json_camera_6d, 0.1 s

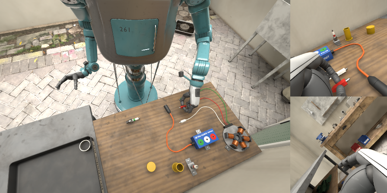R -487 -57 818, -9 87 -49, -100 -7 6, 96, tips 15 -12 123, 21 106 124, 4 106 125. L 201 60 711, -40 55 73, -29 -83 48, 0, tips 19 -36 106, 18 -57 108, 6 -45 62. Base. Camera 1460, 5 -47 -88
{"right": {"position": [-0.487, -0.057, 0.818], "rotation": [-0.020, -0.490, -0.871, -0.996, -0.067, 0.060], "gripper": 0.096, "thumb": [0.015, -0.012, 0.123], "index": [0.021, 0.106, 0.124], "middle": [0.004, 0.106, 0.125]}, "left": {"position": [0.201, 0.060, 0.711], "rotation": [-0.869, 0.015, -0.494, -0.285, -0.832, 0.475], "gripper": 0.000, "thumb": [0.019, -0.036, 0.106], "index": [0.018, -0.057, 0.108], "middle": [0.006, -0.045, 0.062]}, "base": [0.000, 0.000, 0.000]}

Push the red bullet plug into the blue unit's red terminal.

{"right": {"position": [-0.487, -0.057, 0.818], "rotation": [-0.020, -0.490, -0.871, -0.996, -0.067, 0.060], "gripper": 0.096, "thumb": [0.015, -0.012, 0.123], "index": [0.021, 0.106, 0.124], "middle": [0.004, 0.106, 0.125]}, "left": {"position": [0.216, 0.061, 0.681], "rotation": [-0.950, 0.075, -0.302, -0.232, -0.820, 0.524], "gripper": 0.000, "thumb": [0.019, -0.045, 0.101], "index": [0.020, -0.047, 0.102], "middle": [0.006, -0.045, 0.062]}, "base": [0.000, 0.000, 0.000]}
